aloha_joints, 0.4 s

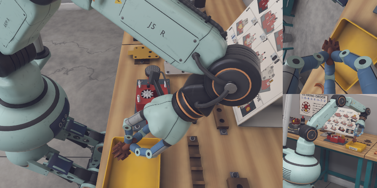R joints 20 33 72 -14 102 -23, 381 -216 948, -65 -7 -76, 76 3 -65, 5, tips 0 -10 146, 9 6 146, -9 5 146. Torso joints 162. Base. Camera 467 -460 1359, -16 67 -72, 98 17 -7
[0.350, 0.579, 1.250, -0.236, 1.773, -0.395, 0.04, 0.000, -0.010, 0.146, 0.009, 0.006, 0.146, -0.009, 0.005, 0.146, 0.162, 0.000, 0.000, 0.000]

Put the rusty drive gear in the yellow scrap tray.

[0.360, 0.634, 1.216, -0.269, 1.792, -0.461, 0.09, 0.000, 0.009, 0.134, -0.015, -0.009, 0.127, 0.015, -0.009, 0.127, 0.162, 0.000, 0.000, 0.000]
